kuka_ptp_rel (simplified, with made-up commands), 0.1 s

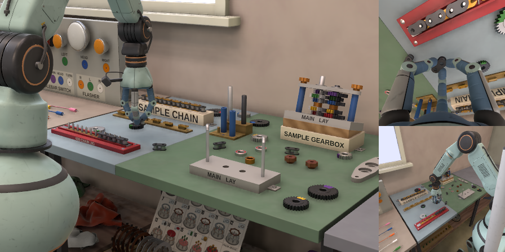R joints -15 27 110 -5 35 -18, 425 117 68, -2 -1 -100, 80 60 -2, 16, tips 0 -19 147, 13 9 145, -11 7 144. Torso joints 258. Base. Camera -635 -969 480, 73 62 -28, 64 -77 -1

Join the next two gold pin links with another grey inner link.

PTP_REL {A1 -2.58, A2 -0.39, A3 0.84, A4 -0.24, A5 0.27, A6 8.40}
GRIP(0.6)
SET_thumb({thumb_x 0.0, thumb_y 1.0, thumb_z -1.0})
SET_index({index_x -2.2, index_y -1.1, index_z -2.0})
SET_middle({middle_x 1.9, middle_y -1.1, middle_z -0.9})
